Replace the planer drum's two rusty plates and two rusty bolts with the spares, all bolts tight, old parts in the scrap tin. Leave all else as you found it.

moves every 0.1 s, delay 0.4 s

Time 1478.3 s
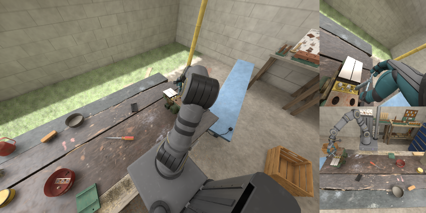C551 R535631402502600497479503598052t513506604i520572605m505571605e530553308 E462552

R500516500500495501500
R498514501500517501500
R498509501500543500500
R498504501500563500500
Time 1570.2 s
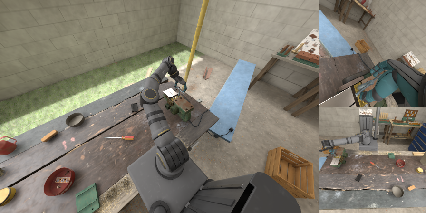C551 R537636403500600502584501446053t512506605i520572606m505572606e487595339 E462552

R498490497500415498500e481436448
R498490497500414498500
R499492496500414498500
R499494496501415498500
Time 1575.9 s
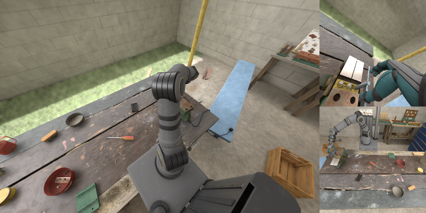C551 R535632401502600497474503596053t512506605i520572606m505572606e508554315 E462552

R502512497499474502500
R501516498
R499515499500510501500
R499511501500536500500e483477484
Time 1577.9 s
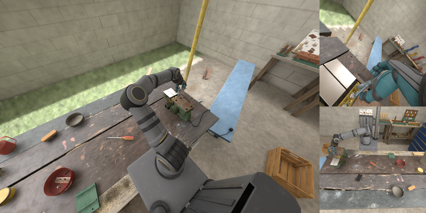C551 R537636402497600499586503552053t512506605i520572606m505572606e474578322 E462552

R502501496498533499500
R500500497498515499500
hold
hold
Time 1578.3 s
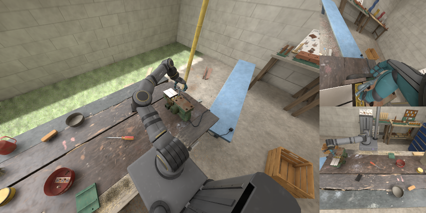C551 R537636403499600502594502466053t512506605i520572606m505572606e481594336 E462552

hold
R500500500
R500500500500492500500e490502498
R499499501500470500500
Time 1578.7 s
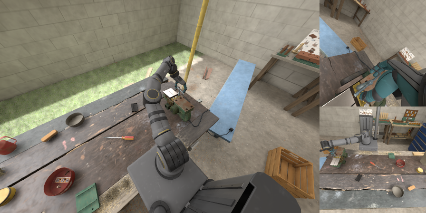C551 R537636402500600501581500441053t512506605i520572606m505572606e490597341 E462552

R498497501500446500500
R497493500500428500500e439473456
R497490499500419499500e450459450
R498489497500415498500e471442449
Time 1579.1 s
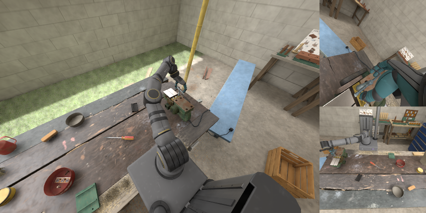C551 R537636402500600500581500441053t512506605i520572606m505572606e490597341 E462552

R498489497500414498500
R499491496500414498500
R499494495501415498500
R499495496501415499500e598422467
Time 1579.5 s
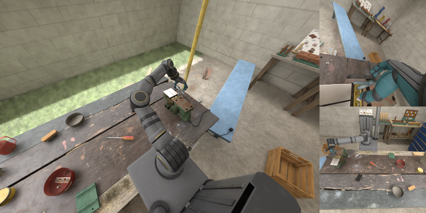C551 R537635403498600501600502499053t512506605i520572606m505572606e475591331 E462552

R499493497503414499500e596449480
R499490499504414499500
R500489501505413500500
R500491501504413501500
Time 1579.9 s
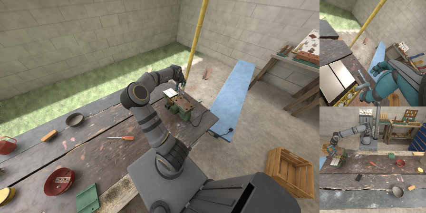C551 R536633402498600498563503577053t512506605i520572606m505572606e481566318 E462552

R501495500503413502500
R502497499501413503500
R503500498500421503500
R504505497500443502500
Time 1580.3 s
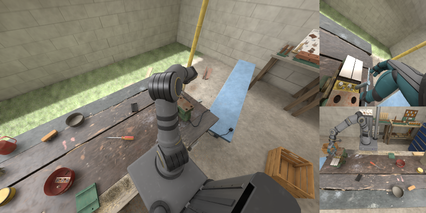C551 R536632401501600497480503598053t512506605i520572606m505572606e506554315 E462552

R503511497
R501516497
R500517499499503501500
R499512500500528501500e486485490
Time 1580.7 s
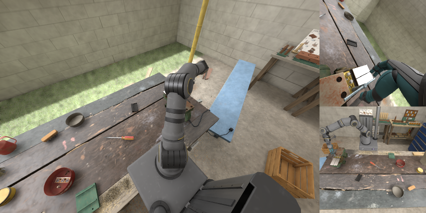C551 R536630401502600500411502546053t512506605i520572606m505572606e518565328 E462552

R498507501500553500500
R497502501500572500500
R498500501500581500500
R499500500500585501500
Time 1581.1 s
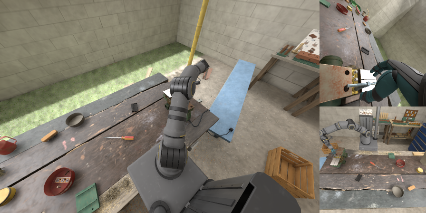C551 R536634401500600501402500521053t512506605i520572606m505572606e523571333 E462552

R500500500500585500500
R500500500500584500500e447489474
R500501502501581500500
R500499504502580499500
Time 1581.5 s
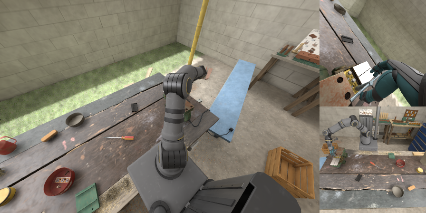C551 R536636401501600500432501573053t512506605i520572606m505572606e514561324 E462552

R500495506503580498500
R500492506503582496500
R499491506502584496500
R499494504501585496500e473589539
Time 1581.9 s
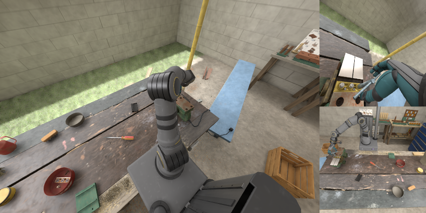C551 R536637401499600497513503599053t512506605i520572606m505572606e500555315 E462552

R500497502500586497500e508574546
R502501500499587497500
R502502498498585497500
R502503496497565498500
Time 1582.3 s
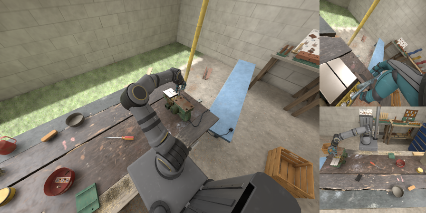C551 R537637402497600499582503557053t512506605i520572606m505572606e474576322 E462552

R502501496497538498500
R500499497498496499500
R499498499499460500500e460491477
R497495500499434500500
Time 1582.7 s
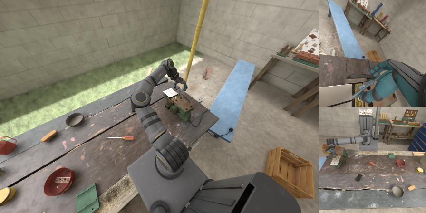C551 R537636403498600502596502472053t512506605i520572606m505572606e480595335 E462552

R497492499500421499500
R498489498500416498500e463449450
R498489497500415498500
R499490496500414497500
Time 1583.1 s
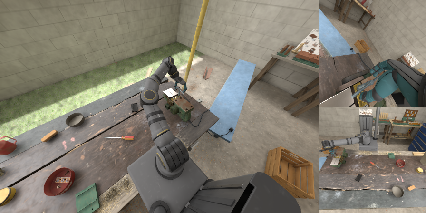C551 R537636403499600501590501455053t512506605i520572606m505572606e484596338 E462552

R499493495500415498500
R499495495501415498500
R499495497502415499500e598439477
R499491499503414499500e586469493
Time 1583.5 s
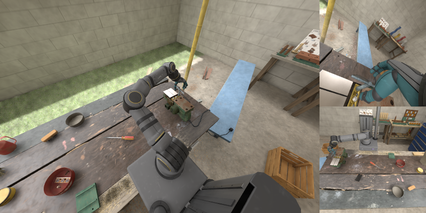C551 R536633403498600500593502536053t512506605i520572606m505572606e472583325 E462552

R499489501504413500500e565495512
R500491501504412501500e552514529
R501494500503412502500e545529541
R503497499502413502500e543541547
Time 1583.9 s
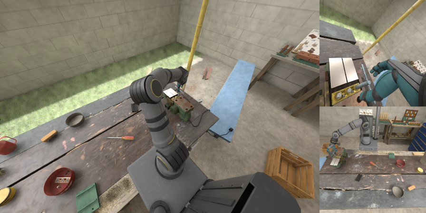C551 R536634401498600496531504595053t512506605i520572606m505572606e493557315 E462552

R503499498501416503500
R503504497500436503500
R503509497
R502514497499482502500
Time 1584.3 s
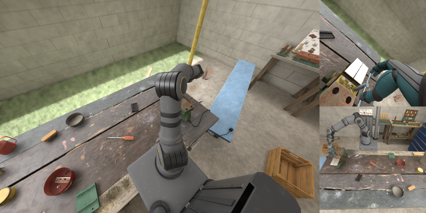C551 R535631401502600498445502584053t512506605i520572606m505572606e511558320 E462552

R501517498
R500514499
R500509500500499500500
hold
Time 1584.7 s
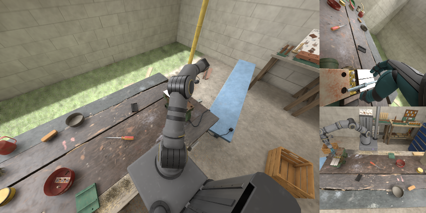C551 R536631401501600501403501525053t512506605i520572606m505572606e521570332 E462552

hold
hold
R498500501500525500500
R498500501500550500500
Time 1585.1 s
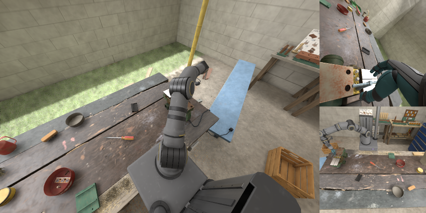C551 R536636401500600500402500519053t512506605i520572606m505572606e522573334 E462552

R497499501500571500500e466454462
R497499500500581500500
R498500501500584500500
R500500501500585500500
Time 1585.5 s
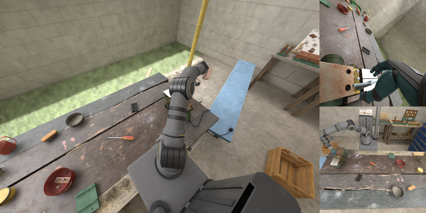C551 R536636401500600500403500523053t512506605i520572606m505572606e522572333 E462552

R500501500500584500500e450486471
R501501501501582500500
R500499503502581499500
R500496505503580498500
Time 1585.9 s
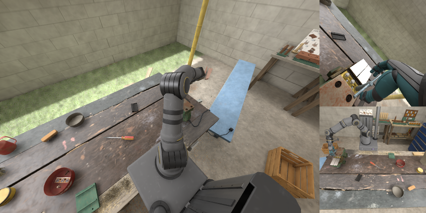C551 R535636402500600499446501584053t512506605i520572606m505572606e511559322 E462552

R500492506503581497500
R499491506502583496500e433598531
R499493505501585496500e468593538
R500497503500586496500e503578545
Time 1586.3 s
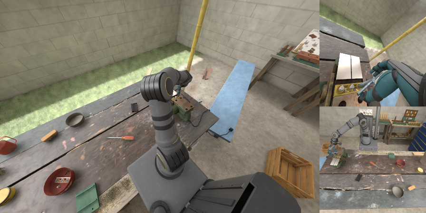C551 R536638401498600497529504596053t512506605i520572606m505572606e495558316 E462552

R501501500499587497500
R502503498498586498500
R502503496497569498500
R502501496497544498500
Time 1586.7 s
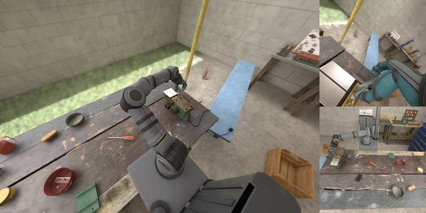C551 R537636403497600500591503542053t512506605i520572606m505572606e472582324 E462552

R501499497498505499500
R499498499499467500500e466495481
R497496500499438500500
R496492499500423499500
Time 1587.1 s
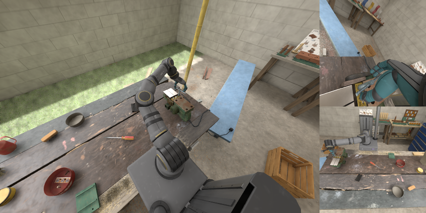C551 R537636403499600502590502457053t512506605i520572606m505572606e484596338 E462552

R497489498500417498500e458453450
R498489497500415498500e483434451
R499490496500414497500
R499492496500414497500
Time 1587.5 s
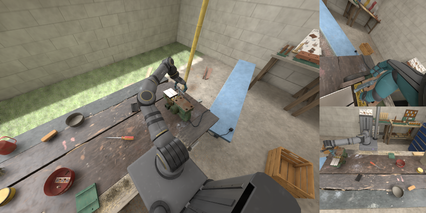C551 R537636403498600501595502468053t512506605i520572606m505572606e481596336 E462552

R499495495501414498500
R499495496501414499500e598432475
R499492498503414499500e589462490
R499489500504414499500e569490508
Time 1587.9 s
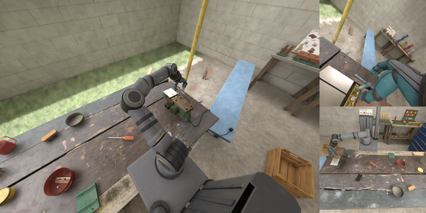C551 R536633403497600500585502552053t512506605i520572606m505572606e473579322 E462552

R500490501505413500500e554510526
R501493501504413501500
R502497500502413502500
R503499499500414503500
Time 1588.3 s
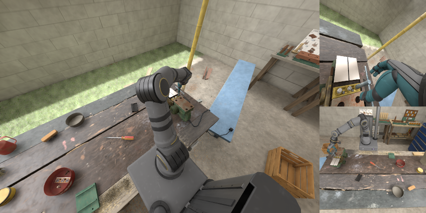C551 R536633401499600496514504599053t512506605i520572606m505572606e498556315 E462552

R503503497499431503500
R503508497499455502500
R502514497
R500517498500492501500
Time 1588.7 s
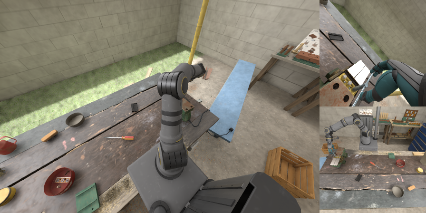C551 R536631401503600500431502572053t512506605i520572606m505572606e512560323 E462552

R499515499500515501500
R498510501500541501500e480475482
R498504501500564500500e469460468
R498501501500578500500e462456459
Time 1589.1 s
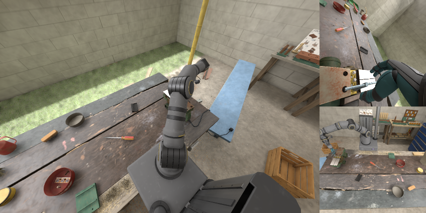C551 R536632401501600501402501521053t512506605i520572606m505572606e521571333 E462552

R499500500500584500500
R499500500500586500500
R500500500500585500500
R500501501500582500500e439500481
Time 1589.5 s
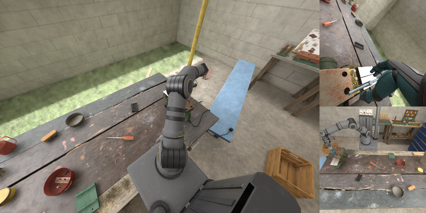C551 R536636401500600500412500548053t512506605i520572606m505572606e517567330 E462552

R501500502501580500500
R501497505502580498500
R500493506503581497500
R499491506503583496500
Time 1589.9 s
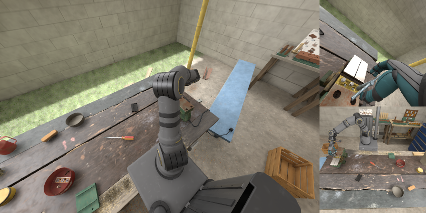C551 R536637401500600498481502598053t512506605i520572606m505572606e506556318 E462552

R499493505502585496500e458595534
R500496503501586496500e494582542
R502500501499587497500e527563548
R502502499498587497500
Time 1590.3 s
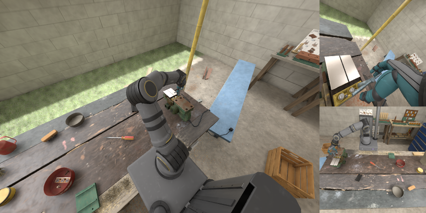C551 R537638401497600497560504580053t512506605i520572606m505572606e481567319 E462552

R502503497498576498500
R502502496497552498500
R502501496498529498500
R501500497498512499500
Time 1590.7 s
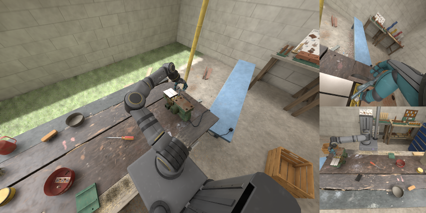C551 R537636403497600501600503505053t512506605i520572606m505572606e473592330 E462552

R500500498
hold
hold
R499499501500475501500
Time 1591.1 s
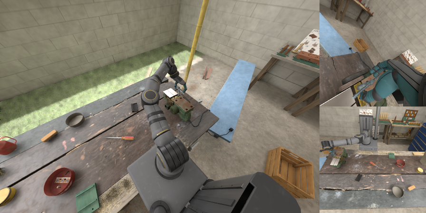C551 R537637402500600501583501444053t512506605i520572606m505572606e489598341 E462552

R498497502500450501500e448490471
R497494501500429500500
R497490499500419499500
R498489497500415498500e463447449
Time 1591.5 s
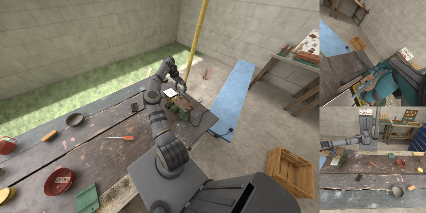C551 R537637402501600500580500441053t512506605i520572606m505572606e490598341 E462552

R498489496500414498500e491428451
R499491495501414497500e525412455
R499493495501415498500
R499495496501415498500
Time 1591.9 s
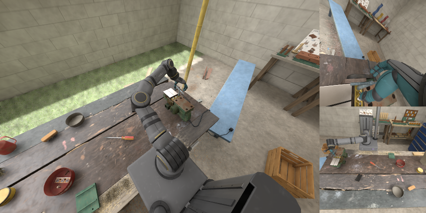C551 R537635403498600501600502495053t512506605i520572606m505572606e475593332 E462552

R499495497502415499500
R499492499503414499500e585469496
R499489500504413500500e565495514
R500491500504413501500e550515530
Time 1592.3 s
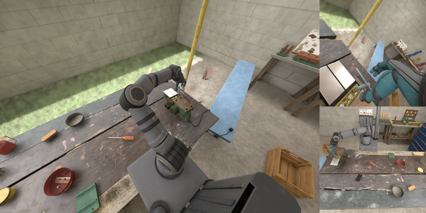C551 R536633402498600499566502575053t512506605i520572606m505572606e478569319 E462552

R501494500503413502500e545530542
R503497499502413502500e544542547
R503500498501417502500
R503505497500438502500
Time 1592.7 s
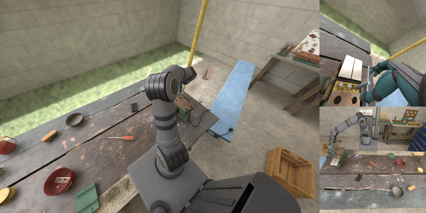C551 R535632401501600497485503599053t512506605i520572606m505572606e503555316 E462552

R502510497499463502500
R502515497
R500517499499498501500
R499514500500523501500
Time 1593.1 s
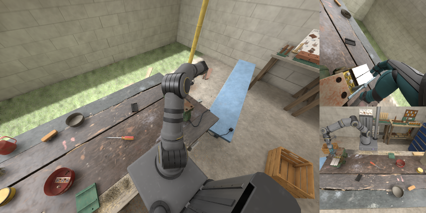C551 R536631401502600501413502550053t512506605i520572606m505572606e516565328 E462552

R498508501500549501500
R497502501500570500500e466457464
R498500500500580500500
R498500500500584500500
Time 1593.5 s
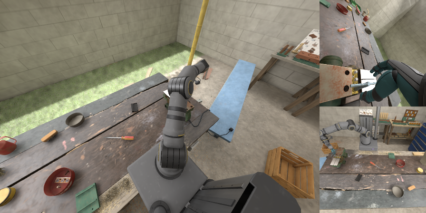C551 R536634401501600500402501520053t512506605i520572606m505572606e521572334 E462552

R500500500500585500500
R500501500500584500500e449486471
R501501501501582500500
R501500503502581499500
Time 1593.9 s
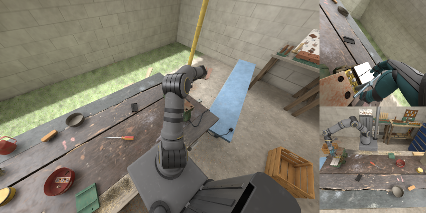C551 R536636401501600500429501570053t512506605i520572606m505572606e513562326 E462552

R501496505503580498500
R500493506503581497500e409591523
R499491506502583496500
R499493505501585496500
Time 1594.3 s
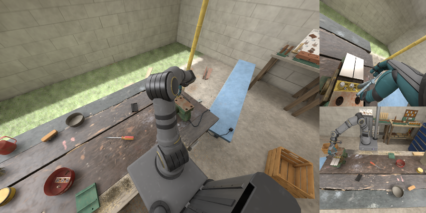C551 R536638401499600497508503600053t512506605i520572606m505572606e499556316 E462552

R500497503500587496500
R501500500499587497500
R502502498498587497500
R503502497498569498500
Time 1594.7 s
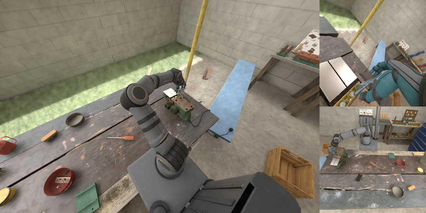C551 R537637402497600499580503561053t512506605i520572606m505572606e474577322 E462552

R503501496498544498500
R501499497499504499500e503506504
R498498499499467500500
R497495500499439500500
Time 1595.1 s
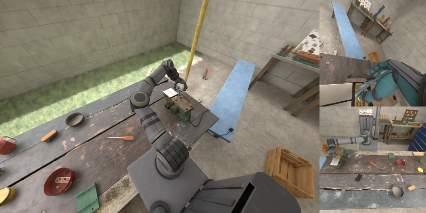C551 R537636403498600502597502476053t512506605i520572606m505572606e479595335 E462552

R497491500500423499500
R498489498500417498500e457453450
R498489497500414498500e481434451
R498490496500414497500
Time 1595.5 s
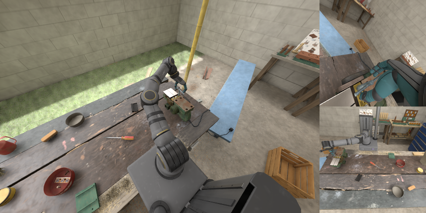C551 R537637403499600501588501453053t512506605i520572606m505572606e485598339 E462552

R499492495500414498500
R499495495501415498500
R499496496501415499500e597430475
R499493498503414499500e589460490
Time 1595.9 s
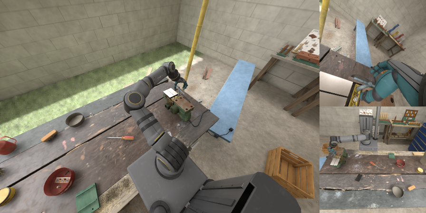C551 R536634403497600500595502532053t512506605i520572606m505572606e471586326 E462552

R499490500504413499500e570488509
R500490501504413500500
R501493501504413501500
R502497500502413502500
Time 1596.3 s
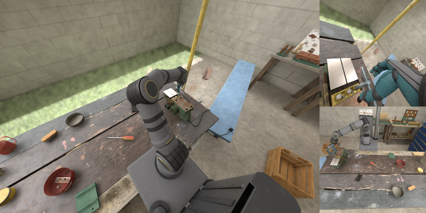C551 R536634401498600497535504594053t512506605i520572606m505572606e490559316 E462552

R503499498501414503500
R503503497499431503500
R503508496499456502500
R502513497499478502500
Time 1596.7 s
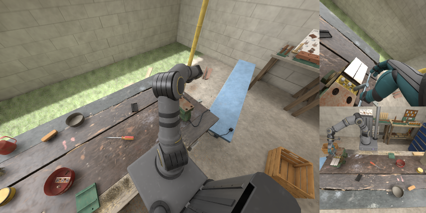C551 R536631401502600499449502586053t512506605i520572606m505572606e509558320 E462552

R501517498
R500515499
hold
hold
